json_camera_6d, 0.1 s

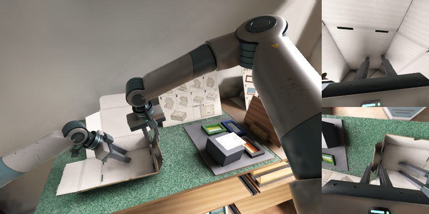R -31 137 621, 15 70 70, -95 30 -10, 25. L -163 227 682, 51 53 68, -49 -47 74, 45. Base. Camera 574, 0 -85 -53
{"right": {"position": [-0.031, 0.137, 0.621], "rotation": [0.283, 0.644, -0.711, -0.948, 0.303, -0.102], "gripper": 0.025}, "left": {"position": [-0.163, 0.227, 0.682], "rotation": [-0.706, 0.708, -0.022, -0.490, -0.465, 0.737], "gripper": 0.045}, "base": [0.000, 0.000, 0.000]}

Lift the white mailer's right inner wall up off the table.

{"right": {"position": [-0.024, 0.119, 0.614], "rotation": [0.278, 0.636, -0.720, -0.958, 0.240, -0.158], "gripper": 0.037}, "left": {"position": [-0.165, 0.241, 0.692], "rotation": [-0.712, 0.701, -0.046, -0.502, -0.461, 0.732], "gripper": 0.045}, "base": [0.000, 0.000, 0.000]}
